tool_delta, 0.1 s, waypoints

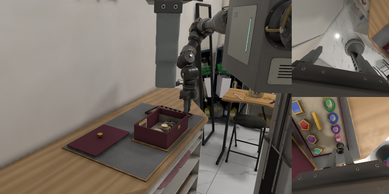R 238 499 1247, 0 100 0, 61 0 80, 21. L 24 60 303, 0 100 0, 4 0 100, 110. Base. Camera 552, 1 32 95, 100 -2 0

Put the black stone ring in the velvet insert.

R502499520500500500479 L500500501 B500500500
